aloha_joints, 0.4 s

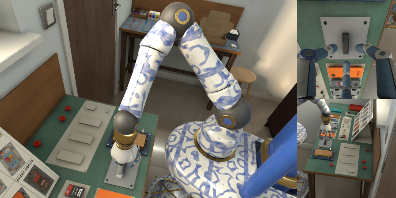R joints 15 45 54 130 -63 39 -74, 352 182 53, -1 1 -100, -94 33 1, 44, tips 0 -30 147, 26 15 146, -26 15 146. Torso joints 543. Base. Camera 213 526 737, 18 -72 -66, -93 -35 13
[0.257, 0.782, 0.943, 2.270, -1.104, 0.682, -1.288, 0.31, 0.000, -0.030, 0.147, 0.026, 0.015, 0.146, -0.026, 0.015, 0.146, 0.543, 0.000, 0.000, 0.000]

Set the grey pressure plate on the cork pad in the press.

[0.225, 0.806, 0.900, 2.263, -1.146, 0.663, -1.256, 0.32, 0.000, -0.031, 0.147, 0.027, 0.016, 0.147, -0.027, 0.015, 0.146, 0.543, 0.000, 0.000, 0.000]
